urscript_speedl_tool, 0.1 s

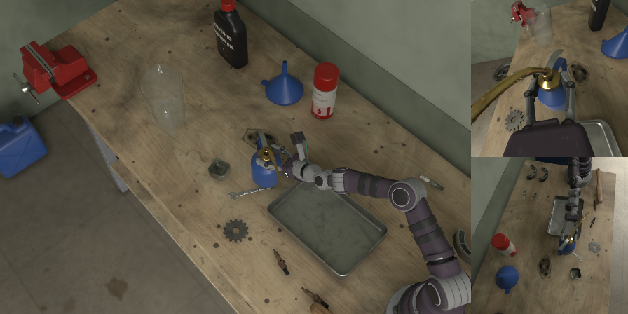R 8 1125 720, -65 43 63, 69 -3 73, 39. Camera 1278, -5 84 54, 100 6 0

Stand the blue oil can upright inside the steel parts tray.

speedl(in_tool([0.001, 0.000, -0.004, 0.00, 0.00, 0.00]), a=5)
rq_move(255)
